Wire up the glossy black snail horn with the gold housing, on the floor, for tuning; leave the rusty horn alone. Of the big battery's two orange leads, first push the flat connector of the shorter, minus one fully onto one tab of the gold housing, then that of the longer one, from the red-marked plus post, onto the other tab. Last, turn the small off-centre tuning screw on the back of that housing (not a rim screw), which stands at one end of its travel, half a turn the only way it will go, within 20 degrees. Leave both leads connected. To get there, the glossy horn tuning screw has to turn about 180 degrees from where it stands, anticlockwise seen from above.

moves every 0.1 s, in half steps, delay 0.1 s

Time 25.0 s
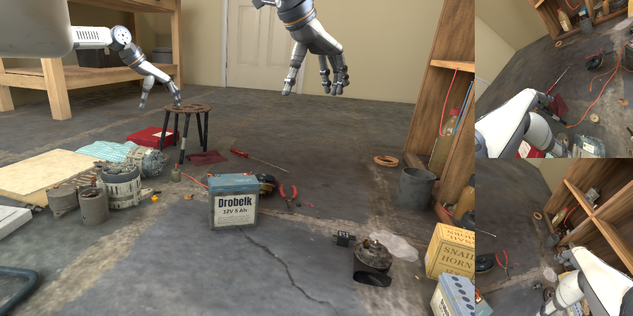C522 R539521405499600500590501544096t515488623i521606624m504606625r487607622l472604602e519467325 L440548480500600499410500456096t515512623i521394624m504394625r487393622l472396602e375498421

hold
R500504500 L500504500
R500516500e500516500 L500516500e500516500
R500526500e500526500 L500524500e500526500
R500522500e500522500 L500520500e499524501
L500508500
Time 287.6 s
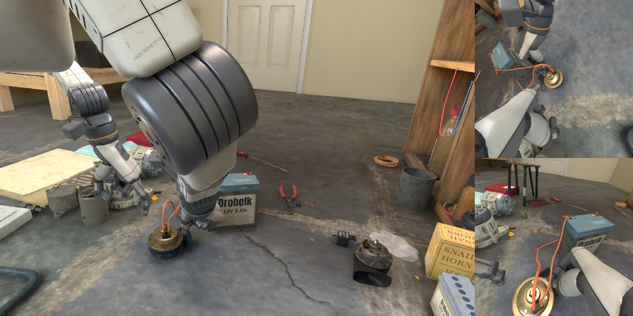C522 R473599388456588517548507587000t511545623i517551625m506545563r490543556l478542551e491512306 L433583386458590496410457491028t518456605i525371606m507455565r490458558l478459552e388502433

Li501494497
L497500500i501494496
hold
L500500500i500495496
Li500495496
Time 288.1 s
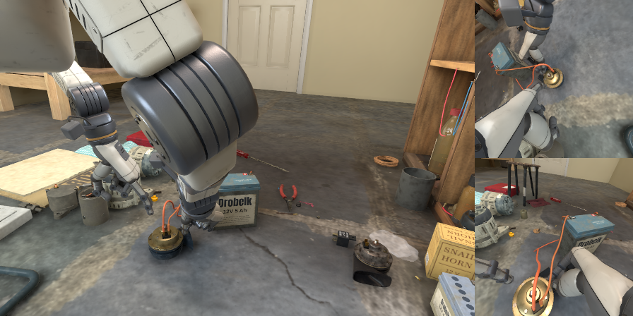C522 R473599388456588517548507587000t511545623i517551625m506545563r490543556l478542551e491512306 L433583386458590496410457491033t518456605i526361601m507455565r490458558l478459552e387502433

L503504500
L506508500
L508510500
L508512503
L508512503
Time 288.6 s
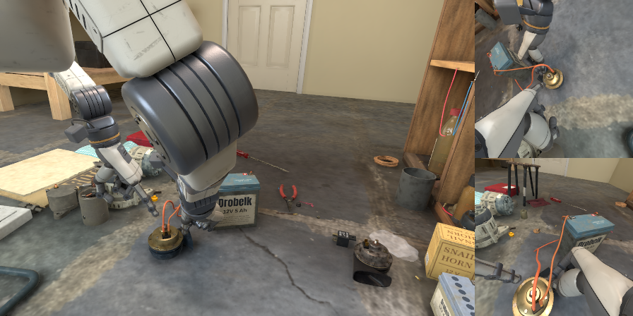C522 R473599388456588517548507587000t511545623i517551625m506545563r490543556l478542551e491512306 L434584386458590495410457491036t518456605i526356597m507455565r490458558l478459552e388503432

L507510502
L507510502
L507510502
hold
hold
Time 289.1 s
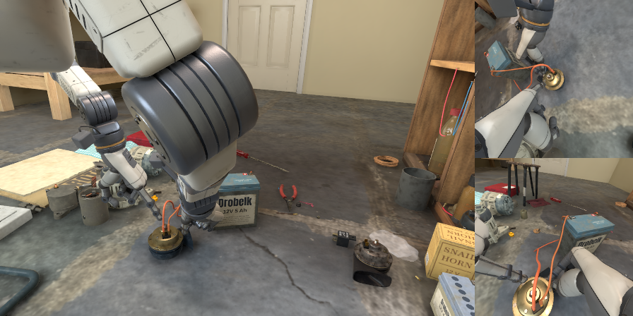C522 R473599388456588517548507587000t511545623i517551625m506545563r490543556l478542551e491512306 L436587386458590495410457491036t518456605i526356597m507455565r490458558l478459552e390505431

L500500500
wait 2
L503506497500500497500
L504510496500500492500
L504512496502500490500
L506512497500500492500
L507512496500500492500
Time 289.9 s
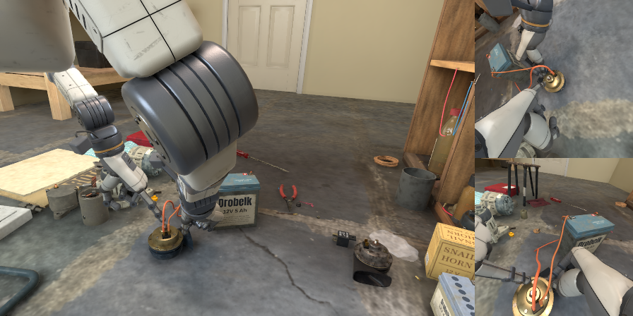C522 R473599388456588517548507587000t511545623i517551625m506545563r490543556l478542551e491512306 L438589386463593496408463490036t518456605i526356597m507455565r490458558l478459552e389505430

L507512496500500492500
L503508497500500494500
hold
hold
hold
L503498509501510501500
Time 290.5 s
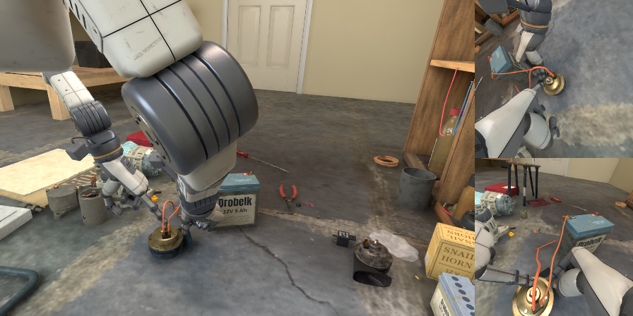C522 R473599388456588517548507587000t511545623i517551625m506545563r490543556l478542551e491512306 L439591385467594496406467490036t518456605i526356597m507455565r490458558l478459552e388506429

L503498517500520503500e519492526
L503498520500522503500
L503498520500522503500
L504498518499522504500
L504498518500522503500
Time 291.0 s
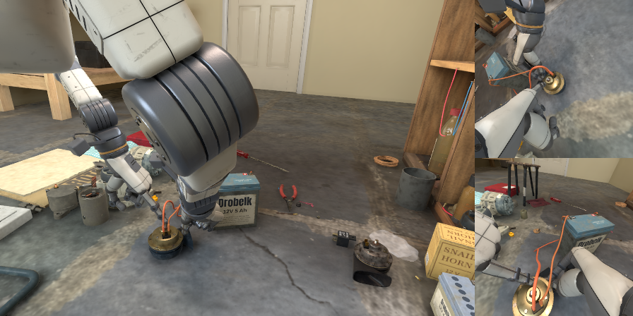C522 R473599388456588517548507587000t511545623i517551625m506545563r490543556l478542551e491512306 L439591389466594502406466505036t518456605i526356597m507455565r490458558l478459552e392504434

L501498510
L500500503501504501500
hold
hold
L500504500
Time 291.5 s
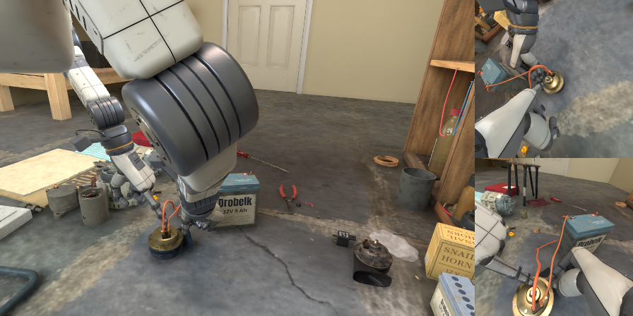C522 R473599388456588517548507587000t511545623i517551625m506545563r490543556l478542551e491512306 L440590392465593506408464515036t518456605i526356597m507455565r490458558l478459552e394502437

L500508500
L500510500
L497510500
Li501500498
Li502499497
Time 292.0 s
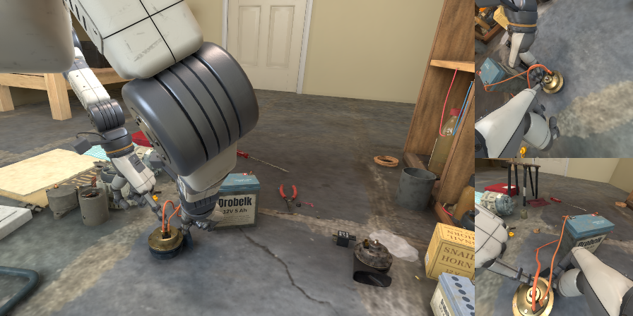C522 R473599388456588517548507587000t511545623i517551625m506545563r490543556l478542551e491512306 L440592392465594506408465515036t518456605i526355596m507455565r490458558l478459552e394503436

Li503499498
Li502502502
Li502504506
L499502501i500506508
L496502501
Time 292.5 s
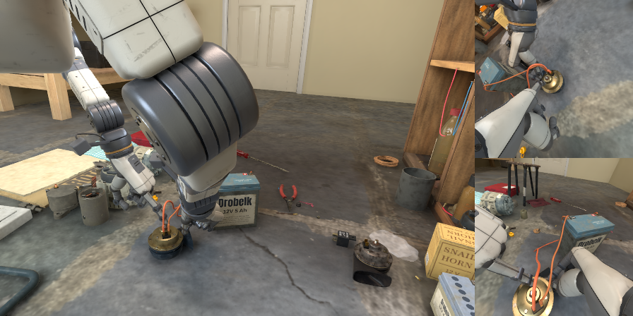C522 R473599388456588517548507587000t511545623i517551625m506545563r490543556l478542551e491512306 L440592392466594506407465515036t518456605i528355595m507455565r490458558l478459552e393503436

L493506501i499506508
L494510503i497506507
L494512503i496506506
L493512504i496505505
L494512506i497502501
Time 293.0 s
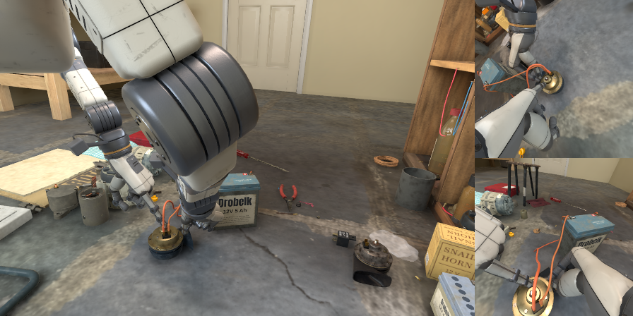C522 R473599388456588517548507587000t511545623i517551625m506545563r490543556l478542551e491512306 L440593392467594505407467516035t518456605i526357598m507455565r490458558l478459552e393503436

Li497501500
L494510506503498509500i498501500
Li499502502
Li499504504
L500510506i500505507
L500512506i500506508
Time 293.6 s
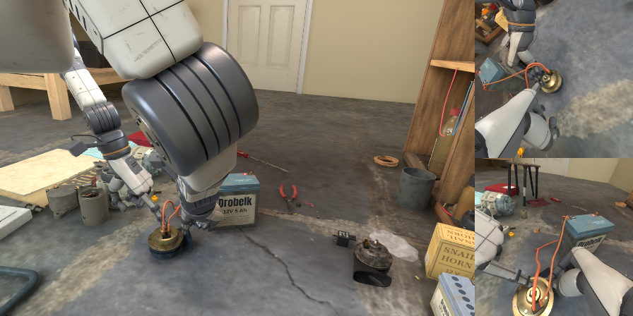C522 R473599388456588517548507587000t511545623i517551625m506545563r490543556l478542551e491512306 L439593392467594505407467516036t518456605i526355594m507455565r490458558l478459552e392502436

L498514507
L498516507i500507508
Li499508509
Li498509510
Li498506506
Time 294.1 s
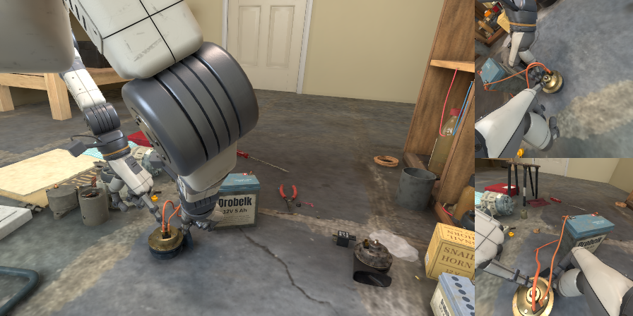C522 R473599388456588517548507587000t511545623i517551625m506545563r490543556l478542551e491512306 L439594392470595504406469516036t518456605i528356597m507455565r490458558l478459552e392502436

Li498501501
Li497497496
L497514508i497498496
L500514508i497498496
L503512509i496500499
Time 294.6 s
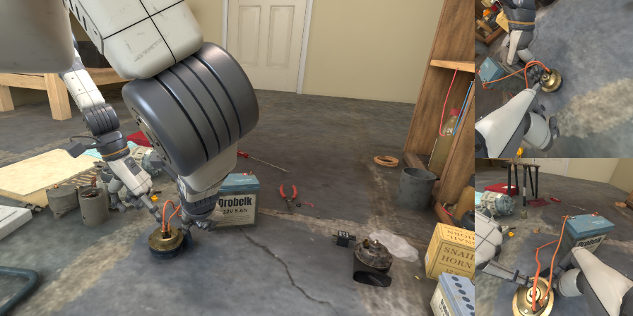C522 R473599388456588517548507587000t511545623i517551625m506545563r490543556l478542551e491512306 L439594392469595504407468517038t518456605i528352591m507455565r490458558l478459552e392502436

L503510509i495506507
L501510510i495510513
L503510511i495509511
L500512511
Li494509511
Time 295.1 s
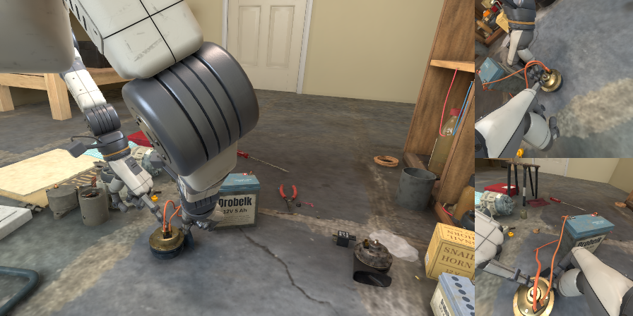C522 R474599388456588517548507587000t511546623i517552625m506545563r490543556l478542551e491512306 L439594393469595504407469517037t518456605i528353592m507455565r490458558l478459552e392502436

Li493508510
hold
Li492511512
L496514513i491514514
L496516513i491515515
L493518515
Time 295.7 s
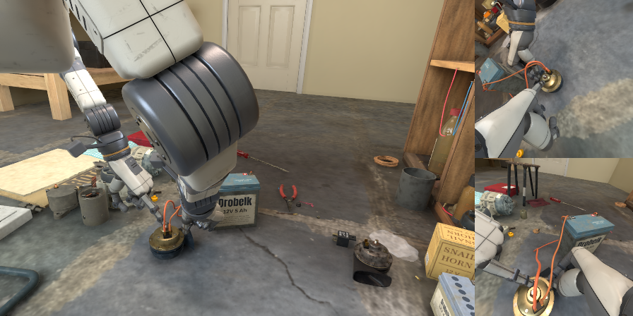C522 R474599388456588517548507587000t511546623i517552625m506545563r490543556l478542551e491512306 L439594393470595504406470518037t518456605i527354593m507455565r490458558l478459552e392502436

L491520517i492515514
L490520518
L490522518
hold
Li493515514
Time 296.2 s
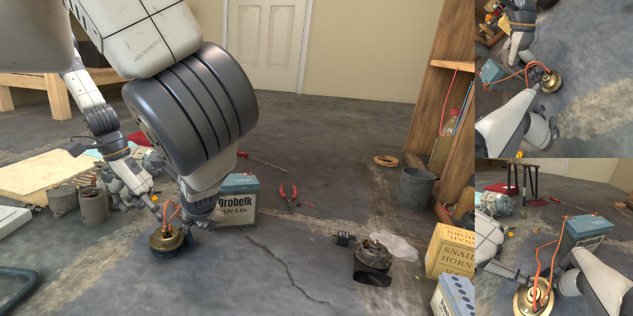C522 R474599388456588517548507587000t511546623i517552625m506545563r490543556l478542551e491512306 L439595393472596503406471519037t518456605i527354594m507455565r490458558l478459552e392502436

hold
hold
L488520520
L487522521i492514513
Li491513513
Li490512513
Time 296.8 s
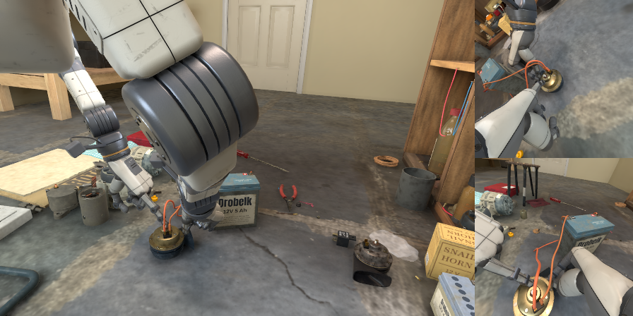C522 R474599388456588517548507587000t511546623i517552625m506545563r490543556l478542551e491512306 L439595393472596503406472519037t518456605i528353592m507455565r490458558l478459552e391501437

Li489511512
Li488511512
Li487513514
L493518515i487514515
L491520517
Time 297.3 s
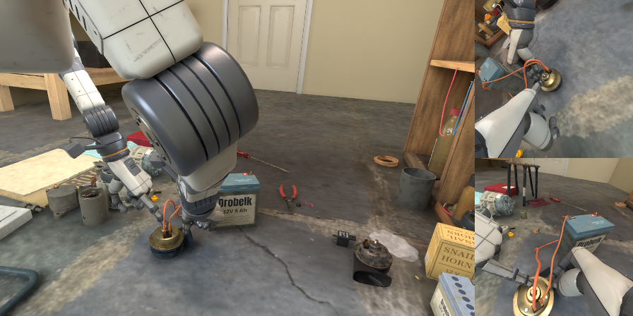C522 R474599388456588517549507587000t511546623i517552625m506545563r490543556l478542551e491512306 L439595393471596503406471519038t518456605i527351590m507455565r490458558l478459552e391501437

L493522518
L493522518i490514515
L494522520i491514515
Li493514516
Li494514516
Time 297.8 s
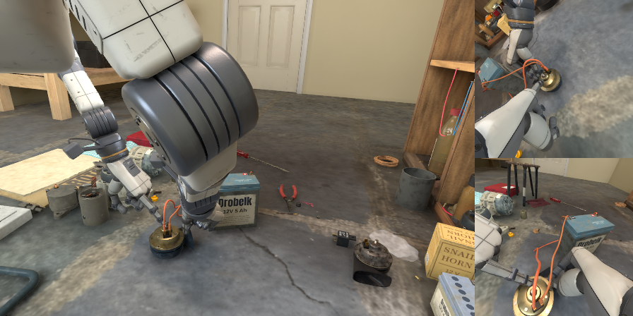C522 R474599388456588517549507587000t511546623i517552625m506545563r490543556l478542551e491512306 L438596393472596503406472519038t518456605i526351589m507455565r490458558l478459552e391501436

Li494514516
Li494514516
L494516514
L497512511i492514516
L498508507i491514516
L498506507i490514515
L498504507i489514515
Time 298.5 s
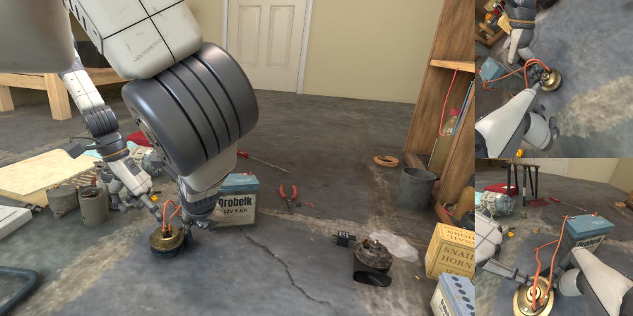C522 R474599388456588517549507587000t511546623i517552625m506545563r490543556l478542551e491512306 L439595393471596503406471518038t518456605i528352591m507455565r490458558l478459552e391501436

L499504504i490515515
L496506507i491515514
Li493515514
Li496515513
Li498514513
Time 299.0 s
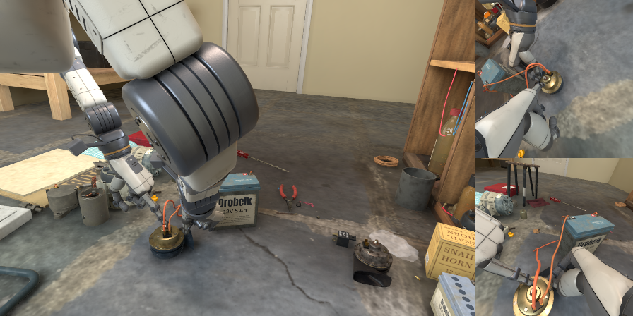C522 R474599388456588517549507587000t511546623i517552625m506545563r490543556l478542551e491512306 L440593392469595504406469518035t518456605i524357597m507455565r490458558l478459552e392502436

Li501514513
L493510507i502513512
L494504503i502512511
L494500497i501511510
L496498496i500508507
